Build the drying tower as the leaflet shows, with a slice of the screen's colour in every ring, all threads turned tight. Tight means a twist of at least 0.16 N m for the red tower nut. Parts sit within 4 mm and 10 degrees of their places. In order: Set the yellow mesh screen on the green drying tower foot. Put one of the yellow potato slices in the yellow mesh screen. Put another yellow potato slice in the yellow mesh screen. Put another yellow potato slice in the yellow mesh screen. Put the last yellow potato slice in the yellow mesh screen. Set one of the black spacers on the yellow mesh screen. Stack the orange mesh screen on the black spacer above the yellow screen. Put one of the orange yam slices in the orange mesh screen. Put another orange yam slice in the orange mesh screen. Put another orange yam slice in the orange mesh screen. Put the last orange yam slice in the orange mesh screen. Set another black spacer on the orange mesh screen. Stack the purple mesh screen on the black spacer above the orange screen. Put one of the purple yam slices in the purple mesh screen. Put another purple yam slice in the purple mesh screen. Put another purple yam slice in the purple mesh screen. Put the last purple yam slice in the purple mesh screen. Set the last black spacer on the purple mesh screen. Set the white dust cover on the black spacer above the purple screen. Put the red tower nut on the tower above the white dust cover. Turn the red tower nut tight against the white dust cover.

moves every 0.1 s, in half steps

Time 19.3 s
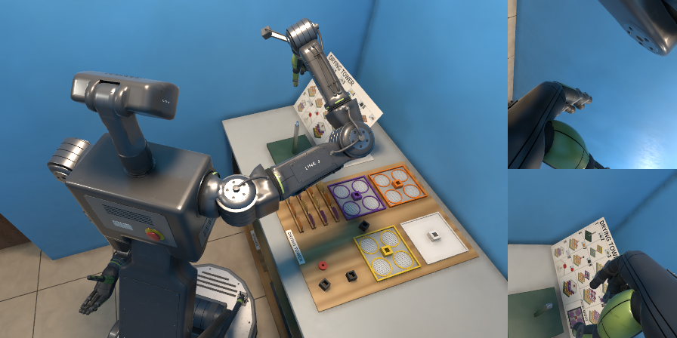C550 R536657474496600502541500591031t515515624i515579625m506544574r490540566l479539560e559649397 L356786351466425444508438578096t515512623i521394624m504394625r487393622l472396602e369734405

R566560436503524506500
R564558435503524508500e537528405
R564558433505526509500
R564558431505526507500
R562558431506526505500
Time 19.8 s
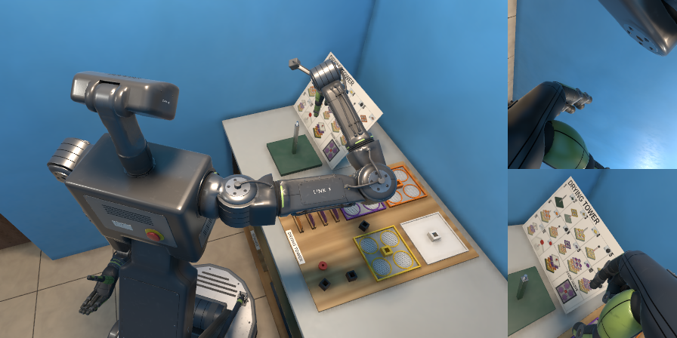C550 R554673457491599508562499579031t515515624i515579625m506544574r490540566l479539560e568657370 L356786351466425444508438578096t515512623i521394624m504394625r487393622l472396602e369734405

R560558431505526507500
R559558429507524507500
R559556427508522505500
R557556427508522505500
R555556427507522507500
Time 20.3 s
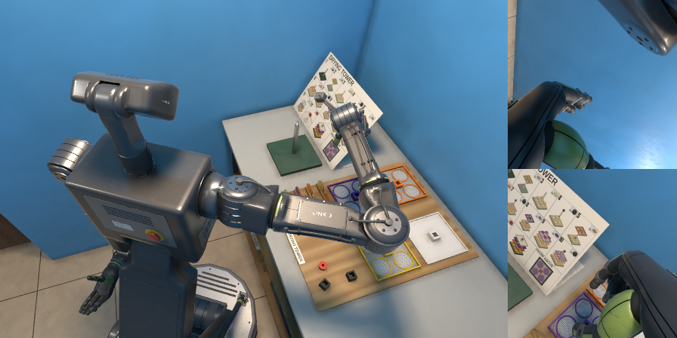C550 R571689437488598518578498563031t515515624i515579625m506544574r490540566l479539560e567656340 L356786351466425444508438578096t515512623i521394624m504394625r487393622l472396602e369734405

R555556425509520507500
R555556425509518507500
R553556424510518505500e461476424
R551556422510516505500
R551556422509516507500
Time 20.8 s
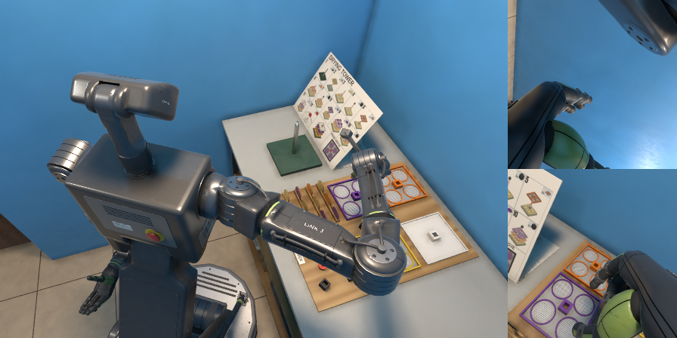C550 R585705417486595529587498549031t515515624i515579625m506544574r490540566l479539560e556649317 L356786351466425444508438578096t515512623i521394624m504394625r487393622l472396602e369734405

R549556422509516507500
R547556422510514505500
R547558420510514505500
R545558420509514507500
R543558420510514505500
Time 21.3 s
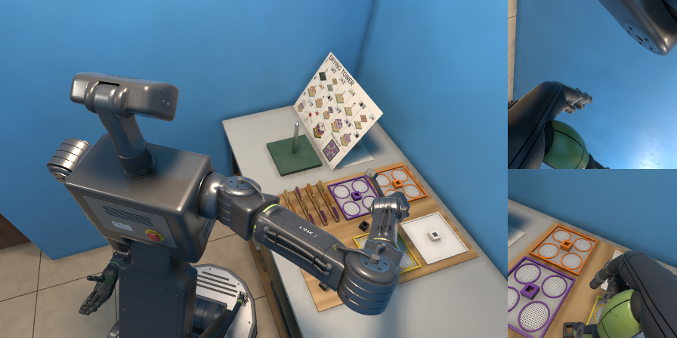C550 R597720397485591538592499538031t515515624i515579625m506544574r490540566l479539560e548644308 L356787351466425444508438578096t515512623i521394624m504394625r487393622l472396602e368734405

R539556421510514505500
R527544440508510505500
R520530460504506502500
R517524469502504500500
R517524469504504500500
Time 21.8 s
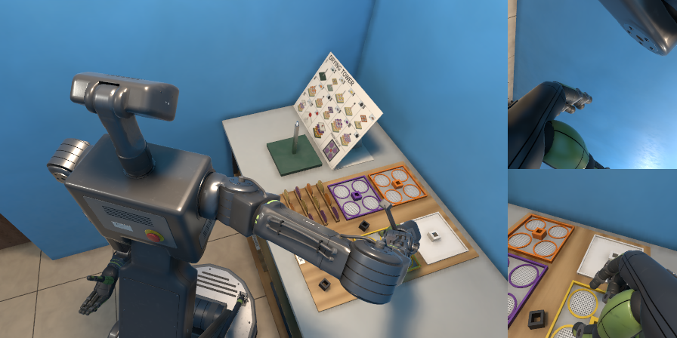C550 R605732381486588545595500530031t515515624i515579625m506544574r490540566l479539560e549639311 L356786351466425444508438578096t515512623i521394624m504394625r487393622l472396602e368734405

R515528465
R518542457502500500500
R518552455502500500500
R513548469
R505532486
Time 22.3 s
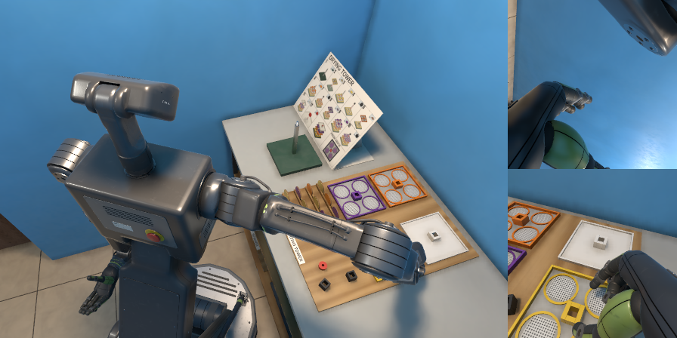C550 R610744371485587547595500530031t515515624i515579625m506544574r490540566l479539560e556640320 L356786351466425444508438578096t515512623i521394624m504394625r487393622l472396602e368734405

R500514498500500500500
hold
hold
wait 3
R498498504
R497498506
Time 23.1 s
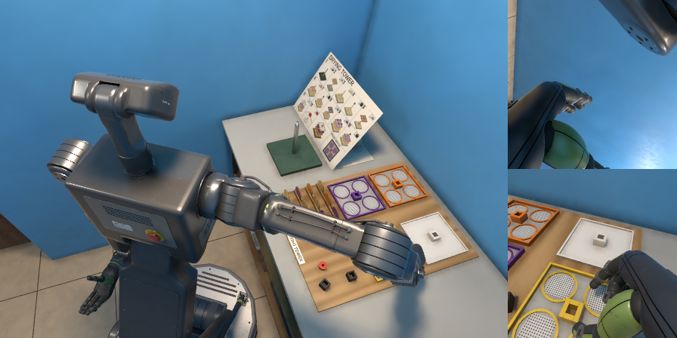C550 R610745370485587548595500530031t515515624i515579625m506544574r490540566l479539560e557642321 L356786351466425444508438578096t515512623i521394624m504394625r487393622l472396602e368734405

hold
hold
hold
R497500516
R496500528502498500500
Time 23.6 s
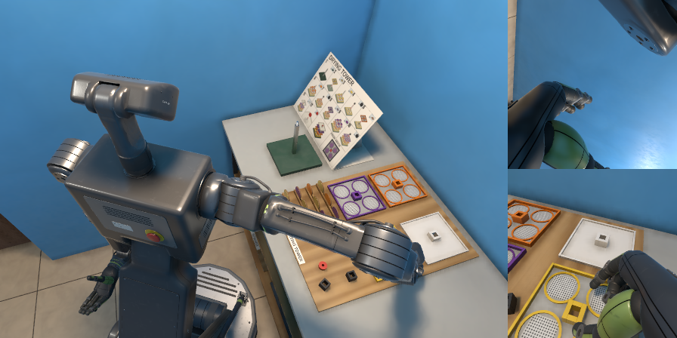C550 R609745373485587548595500530031t515515624i515579625m506544574r490540566l479539560e557642321 L356787351466425444508438578096t515512623i521394624m504394625r487393622l472396602e368734405

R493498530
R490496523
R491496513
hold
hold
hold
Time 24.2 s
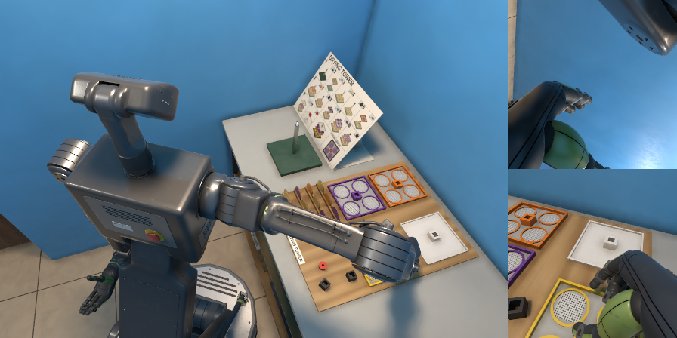C550 R608745376484586548595500531031t515515624i515579625m506544574r490540566l479539560e557643320 L356787351466425444508438578096t515512623i521394624m504394625r487393622l472396602e368734405

R484502495
R471504485
R468498481e491488489
R473494486498500500500
R483494492
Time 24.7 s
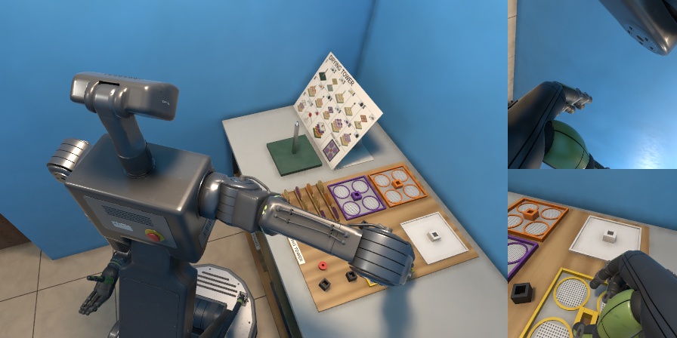C550 R602745372485587548595500530031t515515624i515579625m506544574r490540566l479539560e555641318 L356787351466425444508438578096t515512623i521394624m504394625r487393622l472396602e369734405

hold
hold
hold
R500520502t500506500i500495500
R500540502
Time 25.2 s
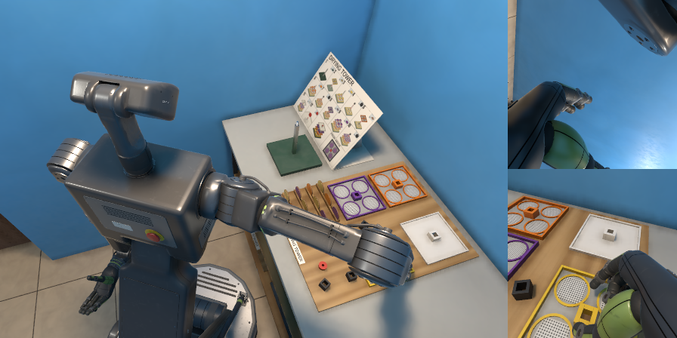C550 R602747372485587547595500530030t515516625i515578625m506544574r490540566l479539560e555641318 L356787351466425444508438578096t515512623i521394624m504394625r487393622l472396602e369734405

R500546504i500495500
R502540502t500504500i500495500
R500526502t500504500i500495500
R498510502t500504500i500495500
Rt500499500i500495500
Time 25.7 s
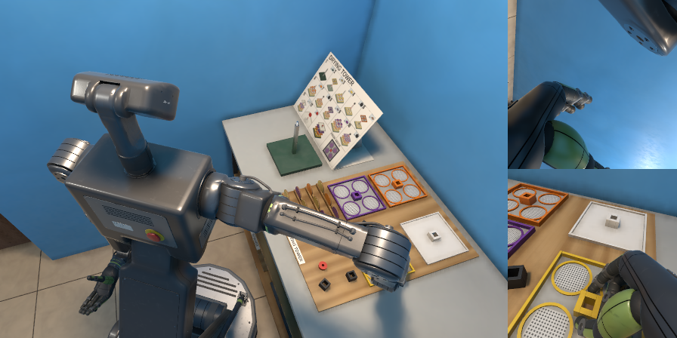C550 R602756372484587548595500531019t515522625i516569626m506544574r490540566l479539560e559648323 L356786351466425444508438578096t515512623i521394624m504394625r487393622l472396602e369734405

R498500502i499495500
Ri500495500
Ri500497500
R498496502t500506499i500495499r500500499l500500499
R498492502t500512498i501491497m500500497r500500497l500500497
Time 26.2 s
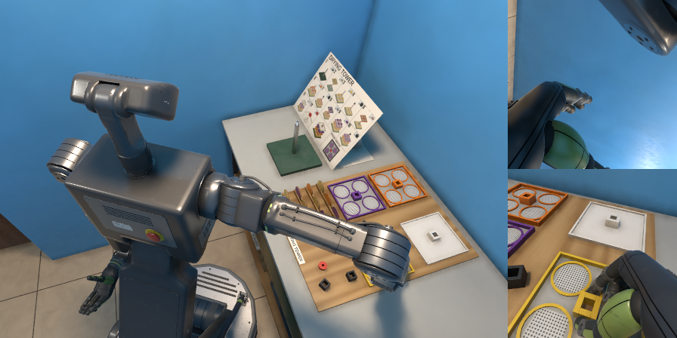C550 R602755372485587548595500531017t515522624i515564626m506544574r490540566l479539559e559647323 L356786351466425444508438578096t515512623i521394624m504394625r487393622l472396602e369734405

R498484502t500513498i501490497l501500497
R498476502t501507499i501494498m500500497r500500497
R498470502t501505499i501496499m500500497r500500497l501501498
R500470502500500498500t501506499i501495499m500500497r500500497l500500498
R500480502t501507499i501493498m500500497r500500497l500500498
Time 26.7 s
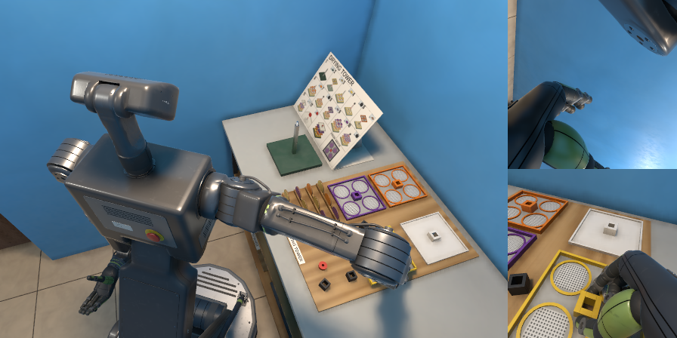C550 R602750372485587547595500530016t515523624i516564625m506544569r490540561l479540555e557644320 L356787351466425444508438578096t515512623i521394624m504394625r487393622l472396602e369734405

Rt501508498i501492497m500500497r500500497l500500498
Rt501510498i501490497m500500497l500501498
Rt501511498i501490497m500500497r500501498l500501498
R498494504t501512497i501489497m500500497l500501498
R497474512m500501498r500501498
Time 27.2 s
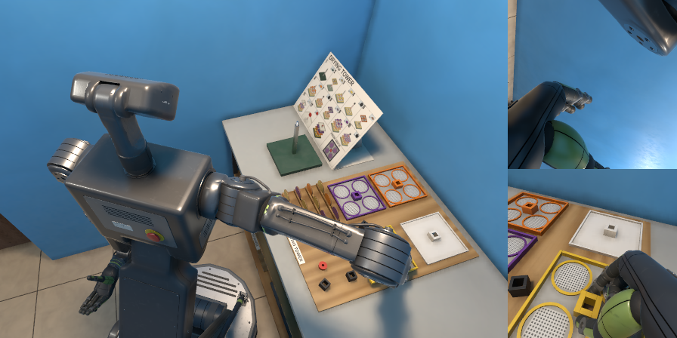C550 R602749373485587547595500530015t515524624i515564625m507544564r490541558l478541552e556643319 L356786351466425444508438578096t515512623i521394624m504394625r487393622l472396602e369734405

R496452526500502502500m500501498l500501499
R491436551i502488497r499501499
R485434573498498502500
R482448571498490504500
R483468557498484504500r500502499
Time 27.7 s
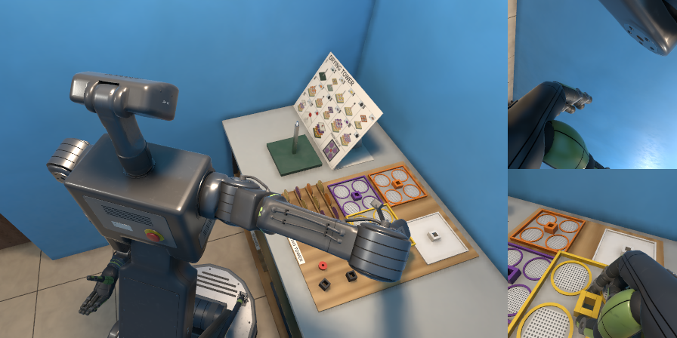C550 R599734387481587546594502534015t515524624i515564625m507545562r490542556l478542551e554636318 L356786351466425444508438578096t515512623i521394624m504394625r487393622l472396602e369734405

R490476545500482504500
R488476545500480504500
R481468561500472504500
R476464572499464506500
R473464576501462506500
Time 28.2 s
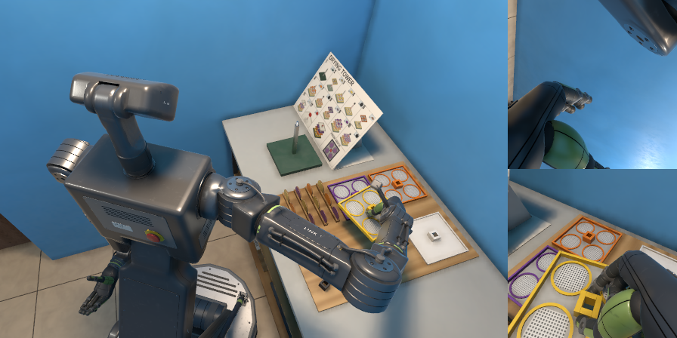C550 R595727401467586539582506556015t515524624i515564625m507545562r490543556l478542551e552650311 L356787351466425444508438578096t515512623i521394624m504394625r487393622l472396602e369734405

R473466574502462504500
R472468568502460502500
R470470564502460502500
R468472561502462502500
R469472559502462500500
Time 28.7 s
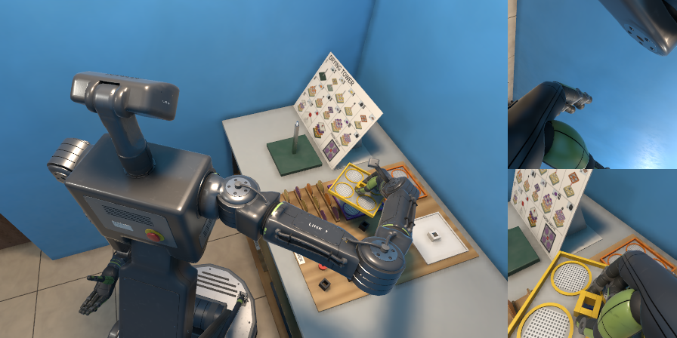C550 R587720416454585527560507580015t515524624i515564625m507545562r490543556l478542551e559657321 L356786351466425444508438578096t515512623i521394624m504394625r487393622l472396602e369734405

R469474557502462498500
R469476555502462498500
R467478551502462498500
R466478549502464498500
R464478549502464498500
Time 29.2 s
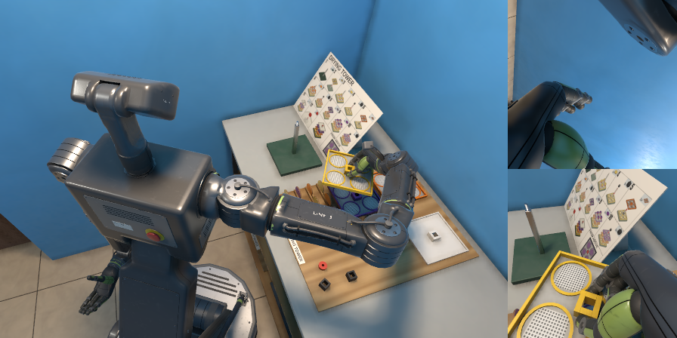C550 R578714431449585509525505597015t515524624i515564625m507545562r490543556l478542551e565659335 L356786351466425444508438578096t515512623i521394624m504394625r487393622l472396602e369734405

R464478549502462498500
R462480547502462496500
R460482547502462496500
R460480547502462498500
R458480548502462498500
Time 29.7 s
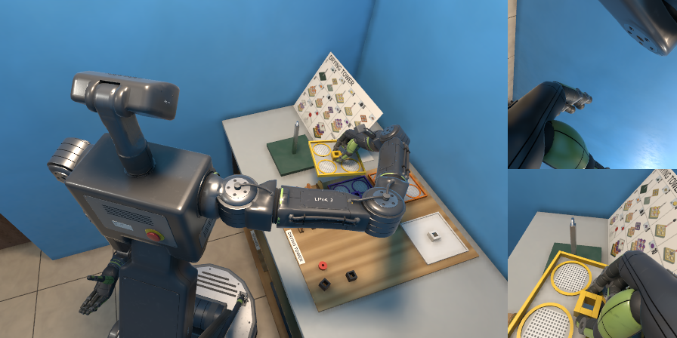C550 R568709444450587492489502599015t515524624i515564625m507545562r490543556l478542551e569659352 L356786351466425444508438578096t515512623i521394624m504394625r487393622l472396602e369734405

R453482550500466498500
R451484550500472498500
R460488541500482498500
R473492528
R487494513502498500500
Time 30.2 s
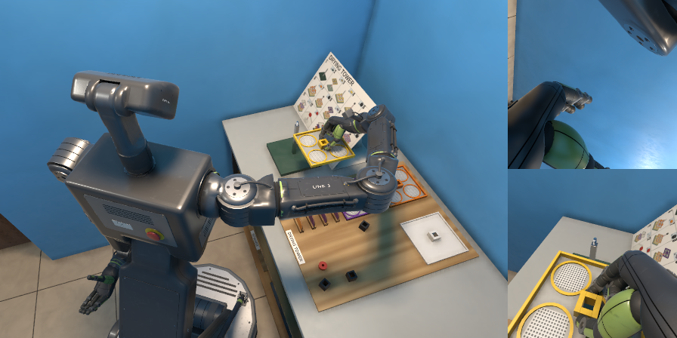C550 R558707454454587484471503596015t515524624i515564625m507545562r490543556l478542551e569658367 L356786351466425444508438578096t515512623i521394624m504394625r487393622l472396602e369734405

hold
hold
hold
hold
R496496498
hold
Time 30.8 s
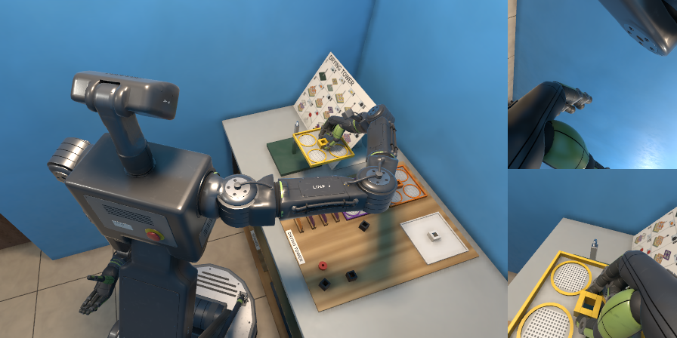C550 R558706454454587484471502596015t515524624i515564625m507545562r490543556l478542551e569659367 L356786351466425444508438578096t515512623i521394624m504394625r487393622l472396602e369734405

hold
R496496502
R486496519t502511498
R474496540
R464498561500500498500e493496554
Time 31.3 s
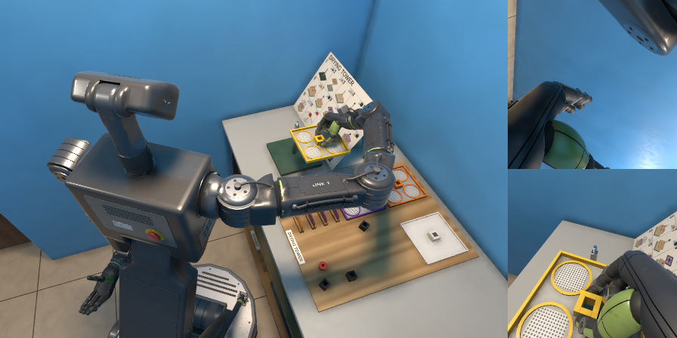C550 R554706460454587484471502596016t516524624i515564625m507545562r490543556l478542551e568659371 L356786351466425444508438578096t515512623i521394624m504394625r487393622l472396602e369734405

R457498576e486494567
R452496584502500498500e483498575
R452498584e477500576
R455498576e474500570
R460498565502502500500e474500562
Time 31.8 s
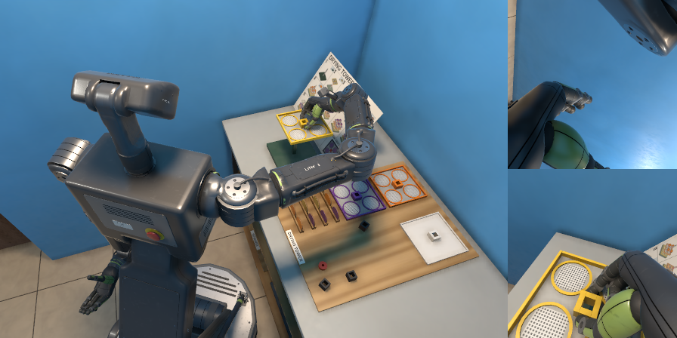C550 R543707482454588485471501596016t516524624i515564625m507545562r490543556l478542551e563658391 L356786351466425444508438578096t515512623i521394624m504394625r487393622l472396602e369734405

R469500549
R479502532502500498500
R488508517502500498500
R493514507
R498518502
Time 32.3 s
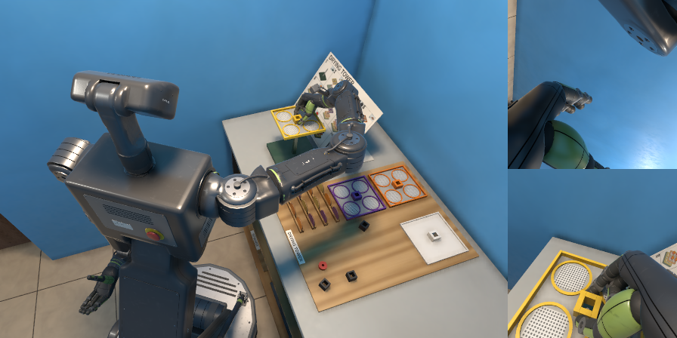C550 R539710488454588486471500596016t516524624i515564625m507545562r490543556l478542551e559659398 L356786351466425444508438578096t515512623i521394624m504394625r487393622l472396602e369734405

R498520500
R498514498
hold
hold
hold
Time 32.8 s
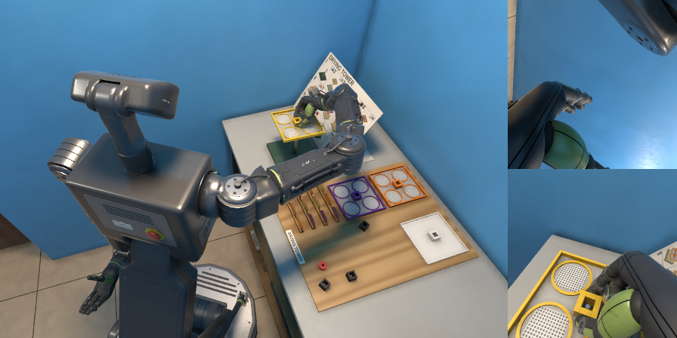C550 R539712488454588486471500596016t516524624i515564625m507545562r490543556l478542551e559661399 L356786351466425444508438578096t515512623i521394624m504394625r487393622l472396602e369734405

hold
R498498498500498500500
R498500496500496500500
R498508498
R498520498502498498500
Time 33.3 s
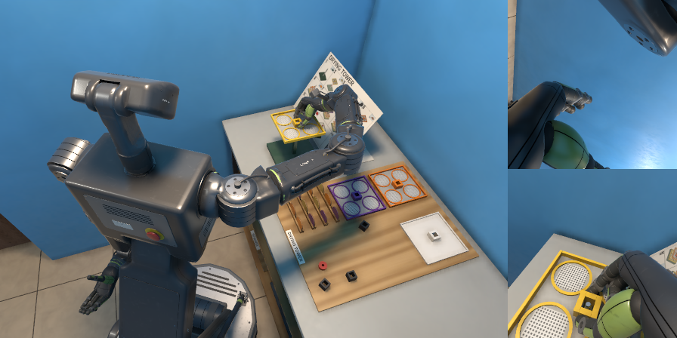C550 R539714488455588485469500595016t516524624i515564625m507545562r490543556l478542551e559662399 L356786351466425444508438578096t515512623i521394624m504394625r487393622l472396602e369734405

R496544498
R498566498
R498580500e487538515
R498582500e484538519
R498580498
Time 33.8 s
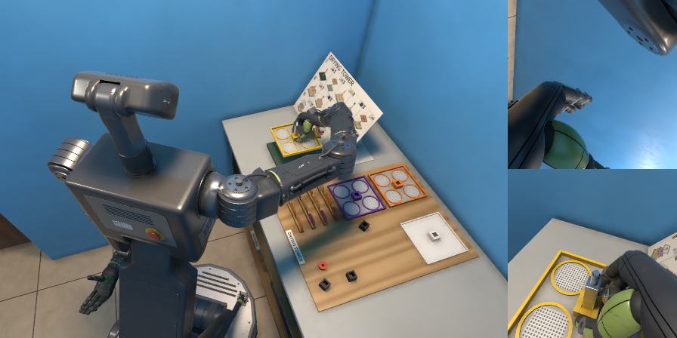C550 R539734488455588485469500595016t516524624i515564625m507545562r490543556l478542551e556671402 L356786351466425444508438578096t515512623i521394624m504394625r487393622l472396602e368734405

R500580498
R498580500
R498574500
R498550498t500512497
R498526498
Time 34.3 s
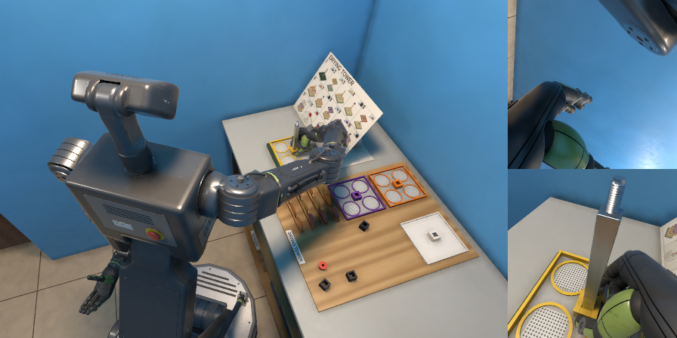C550 R539752488455588486469500595016t516524624i515564625m507545562r490543556l478542551e549683407 L356786351466425444508438578096t515512623i521394624m504394625r487393622l472396602e368734405

hold
hold
hold
Rt500509498i501491497
R500498500t500503499i500497499
Rt500499500i500501500
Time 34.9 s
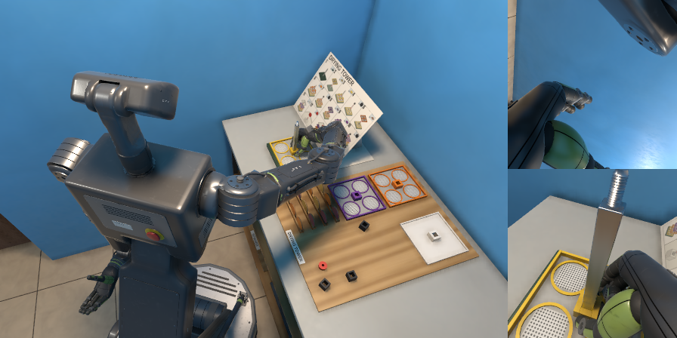C550 R539753488455588486469500595017t515523624i515564625m507545562r490543556l478542551e548683407 L356786351466425444508438578096t515512623i521394624m504394625r487393622l472396602e368734405

R500496500t500497500i500503500
R504488500t500496500i500505500
R510476501t500491500i500513500m500499505r500498504l501498502
R522456504t500494500i500511500m500499506r500499503l501497503
R532444501500498496500t500498500m500500506r500498506l500498506
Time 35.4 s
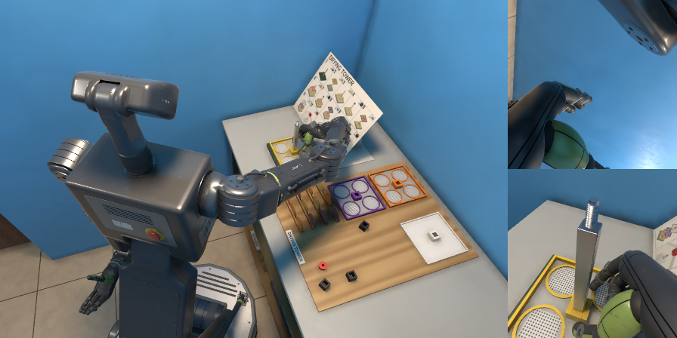C550 R543747489455588486469500595031t515515624i515577625m507544567r490542559l479539554e549681408 L356786351466425444508438578096t515512623i521394624m504394625r487393622l472396602e368734405

R541448486503492488500i500501500m500500506
R543462470504482480500m500500505r500500504l500500503
R538476461504474476500m500499504r500500502l501500502
R527486462504470478500r500500502l501500502
R520492460504468480500r500500502
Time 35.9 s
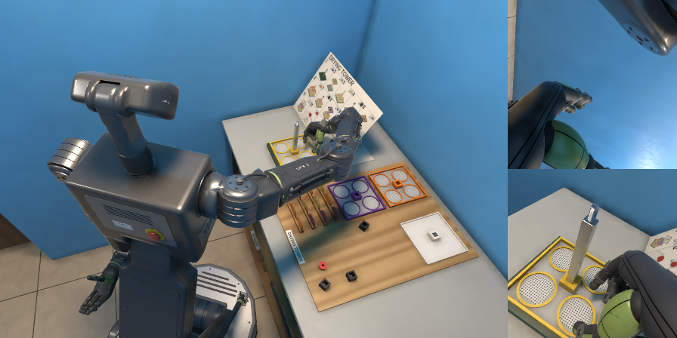C550 R553740482473595483453503588029t515516624i515577625m507543574r490541564l479539559e554674403 L356786351466425444508438578096t515512623i521394624m504394625r487393622l472396602e368734405

R516492461504466480500r500500502
R516492459506466482500r500499501
R514492457505466484500
R510490455505464486500
R508490457505464488500
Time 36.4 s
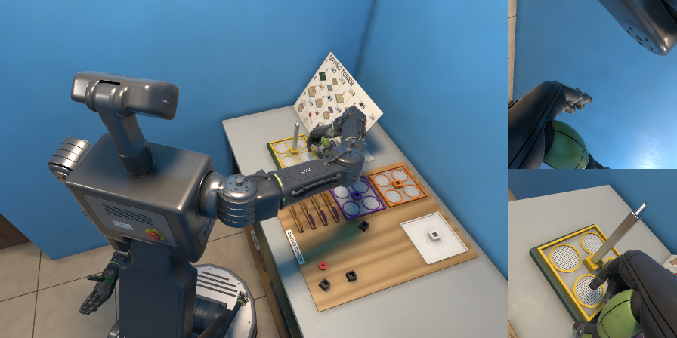C550 R558738470497598483426509567029t515516624i515577625m507543574r490540566l479539559e559671396 L356786351466425444508438578096t515512623i521394624m504394625r487393622l472396602e368734405

R508490459507464491500e514484475
R508490459509464493500
R506490458508464497500
R504490458508462499500
R502490460508462499500
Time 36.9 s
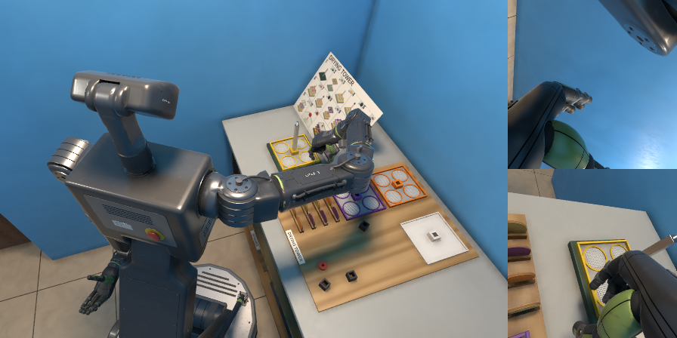C550 R561736459506599492408509538029t515516624i515577625m507543574r490540566l479539559e563668388 L356786351466425444508438578096t515512623i521394624m504394625r487393622l472396602e369734404

R502490460508464499500
R501490462510464501500
R501492462510464503500
R499494462510464505500
R499494462510464505500
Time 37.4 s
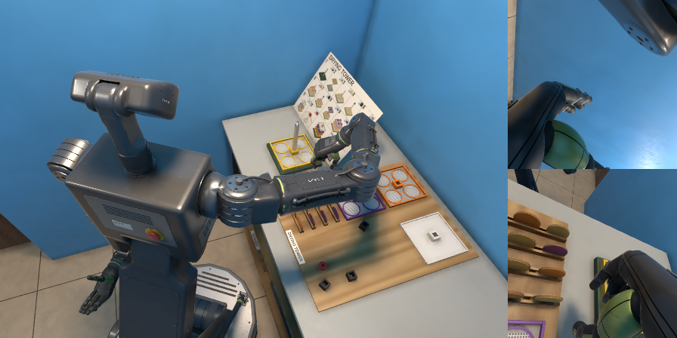C550 R562735450505600503400505506029t515516624i515577625m507543574r490540566l479539559e565668381 L356786351466425444508438578096t515512623i521394624m504394625r487393622l472396602e369734404

R499494462509462507500e506494482
R497500462507462507500
R495510463504464504500
R495520465502466504500
R496528476500476504500
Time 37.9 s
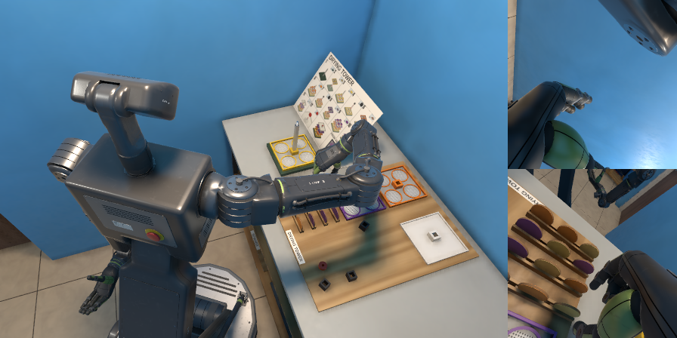C550 R561738440498600509404500473029t515516624i515577625m507543574r490540566l479539559e566668378 L356786351466425444508438578096t515512623i521394624m504394625r487393622l472396602e368734405

R497530488500488502500
R496520496
hold
hold
hold
R495512506t500505500i500496500
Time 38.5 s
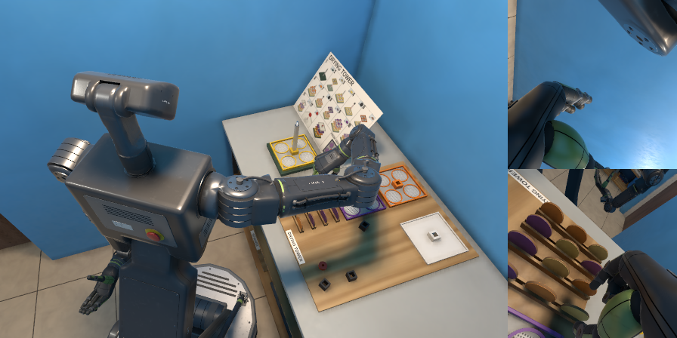C550 R561742439497600509405500470029t515516624i515577625m507543574r490540566l479539559e566670379 L356786351466425444508438578096t515512623i521394624m504394625r487393622l472396602e368734405

R495526512498500498500
R495532510i500496500
R498528504t500503500i500496500
R498516500t500503500i500496500
R498506498t500503500i500496500
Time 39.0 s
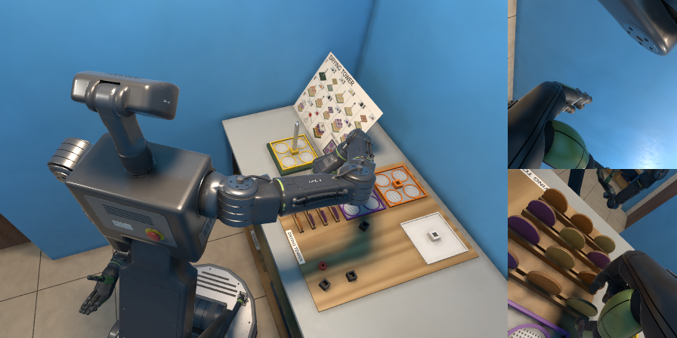C550 R560749441498600508405500470020t516522624i515571625m507543574r490540566l479539559e564674382 L356786351466425444508438578096t515512623i521394624m504394625r487393622l472396602e368734405

Rt500503500i500496500
Rt500503500i500496500
Rt499503500i499496500
Rt499503500i500496500
Rt499504500i500495500
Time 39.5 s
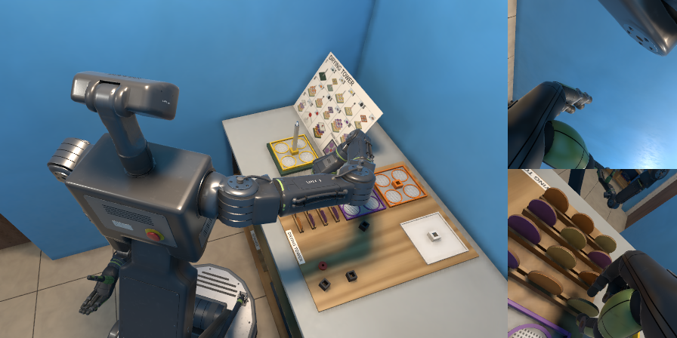C550 R560749441498600508405500470014t515526624i515565625m507543574r490540566l479539559e564674382 L356786351466425444508438578096t515512623i521394624m504394625r487393622l472396602e368734405

Rt500504500i501495500
Rt500498500i500495500
Ri500495500
Ri500495500
Ri500495500
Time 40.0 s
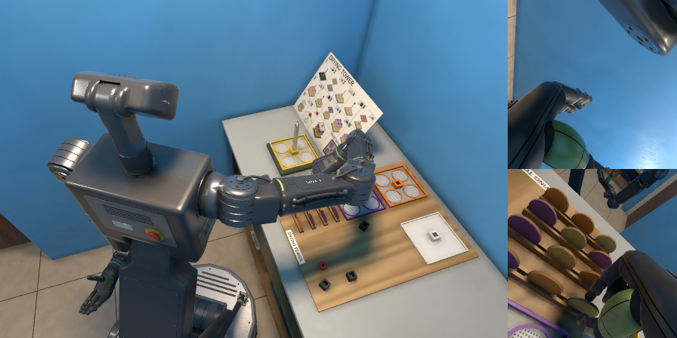C550 R560749441498600508405500470010t515526624i516557626m507543574r490540566l479539559e564674382 L356786351466425444508438578096t515512623i521394624m504394625r487393622l472396602e368734405

Ri500495500
Rt500501500i500495500
R496494500t501506499i501495498
R496488500t500505500i500497499
R498476500t500505500
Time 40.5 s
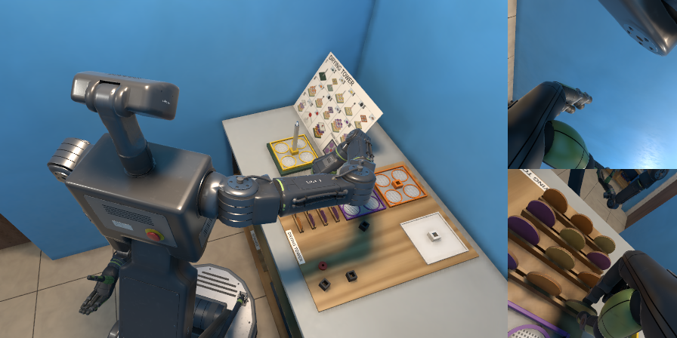C550 R560749441498600508405500470002t515529624i517549625m507543574r490540566l479539559e564674382 L356786351466425444508438578096t515512623i521394624m504394625r487393622l472396602e368734405

R500464500t500504501
R498456498t500504501e507478491
R498454498t500505500e507476493
R498468498t500506500
Rt500507500
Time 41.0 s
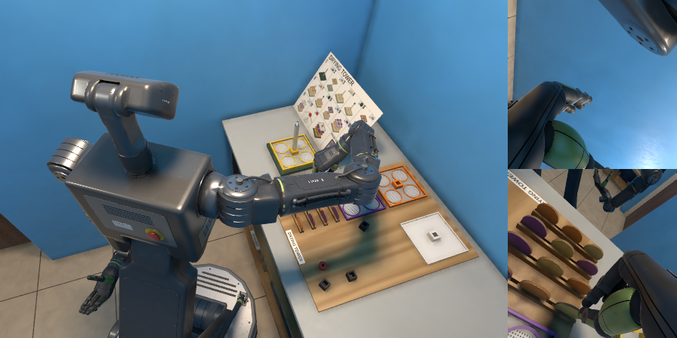C550 R560739441498600508405501470000t515534625i517548624m507543574r490540566l479539559e566669380 L356786351466425444508438578096t515512623i521394624m504394625r487393622l472396602e369734405

Rt500507500
Rt500505499
Rt500503499
hold
Ri500501500
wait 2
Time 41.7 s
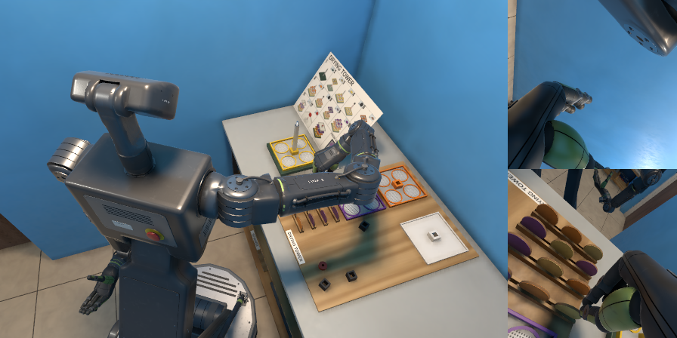C550 R560739441498600508405500470000t515537625i517549625m507543574r490540566l479539559e566669380 L356786351466425444508438578096t515512623i521394624m504394625r487393622l472396602e369734405

Ri500501500
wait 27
Ri500502501
hold
hold
Rt500506498i500497499m500500499r500500499l500500499
Rt501511497i501491497m500500497r500500497l500500498
R498498500t501512496i501489496r500500498
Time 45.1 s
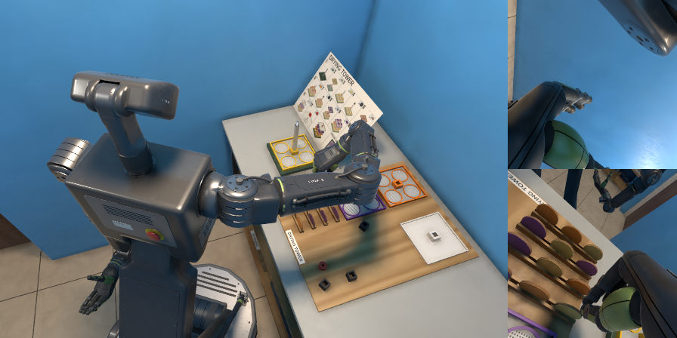C550 R560739441498600508405500470000t514539625i517549625m507543572r490540564l479539558e566669380 L356786351466425444508438578096t515512623i521394624m504394625r487393622l472396602e369734405

R498508500t501506497i501496498m500500499
R498516500502498502500t501496499i499508501m500500502r500500501l500500501
R498512500t501489500i499516501m500500503r500500502l500500502
R498502498500500500500i498516501
Ri499511499
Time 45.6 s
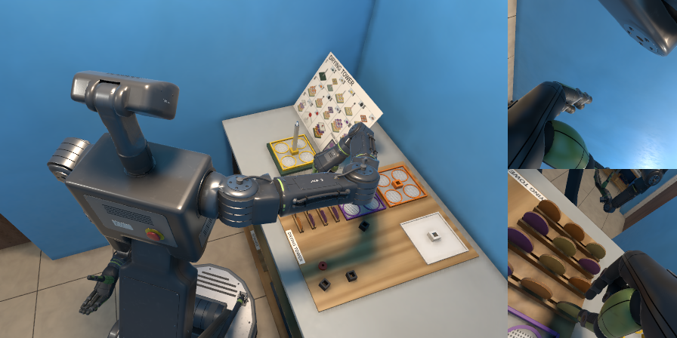C550 R560742441497600509405500469008t515529624i516562626m507543574r490540565l478539559e565670381 L356786351466425444508438578096t515512623i521394624m504394625r487393622l472396602e369734405

Rr500500501
hold
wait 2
R496496500
hold
hold
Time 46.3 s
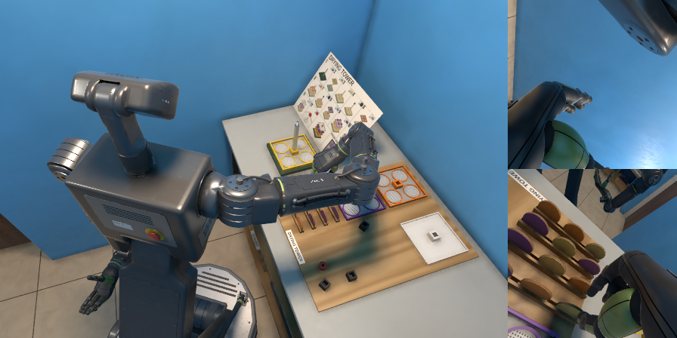C550 R560741441497600509405500470011t515528625i515565625m507543574r490540566l478539559e565670380 L356786351466425444508438578096t515512623i521394624m504394625r487393622l472396602e369734405

R498498500
hold
R498500500t500506500i500496500
R498512500
R498526500t500506500i500496500
R498532500t500505500i500496500
R498528500t500505500i501496500
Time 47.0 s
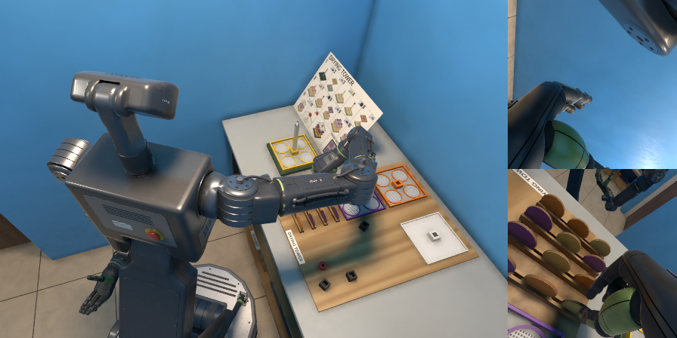C550 R560746441497600508405500470003t515534625i516561626m507543574r490540566l478539559e565672382 L356786351466425444508438578096t515512623i521394624m504394625r487393622l472396602e369734405

R498518500t500505500i501496500
R498508498t500505500i501496500
Rt500500499i500496500
Rt500499499i500495500
R496494500t500503499
